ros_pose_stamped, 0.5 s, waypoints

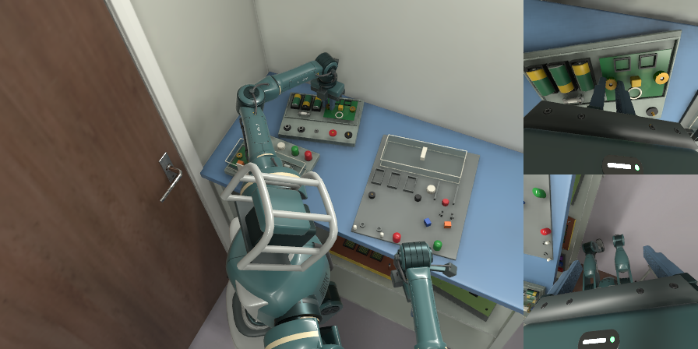R 334 -113 1103, 0 0 -100, 0 -100 0, 110. L 298 675 908, 0 1 -100, 71 -70 -1, 18. Base. Camera 93 -585 2477, -4 55 -84, 98 -15 -15
right_pose: {position: {x: 0.3339, y: -0.1132, z: 1.1028}, orientation: {x: -1.000, y: 0.001, z: 0.000, w: 0.001}}
right_gripper: {position: 0.1100}
left_pose: {position: {x: 0.2976, y: 0.6751, z: 0.9079}, orientation: {x: -0.922, y: -0.387, z: 0.000, w: 0.003}}
left_gripper: {position: 0.0183}
base: {forward: 0.0000, left: 0.0000, turn_left: 0.000}

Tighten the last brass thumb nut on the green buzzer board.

right_pose: {position: {x: 0.3340, y: -0.1130, z: 1.1034}, orientation: {x: -1.000, y: 0.001, z: 0.000, w: 0.001}}
left_pose: {position: {x: 0.2985, y: 0.6755, z: 0.9081}, orientation: {x: -0.879, y: -0.478, z: 0.000, w: 0.003}}
left_gripper: {position: 0.0293}
